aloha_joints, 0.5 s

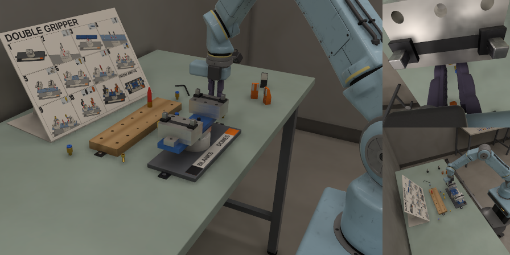R joints 33 45 -3 90 -10 52 -146, 527 -327 105, 0 0 -100, 100 8 0, 12. Torso joints 576. Base. Camera 94 651 549, 41 -79 -45, -88 -47 2
[0.576, 0.782, -0.057, 1.573, -0.182, 0.916, -2.553, 0.16, 0.576, 0.000, 0.000, 0.000]

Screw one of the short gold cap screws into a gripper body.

[0.657, 0.795, 0.081, 1.556, -0.324, 0.923, -2.808, 0.00, 0.576, 0.000, 0.000, 0.000]
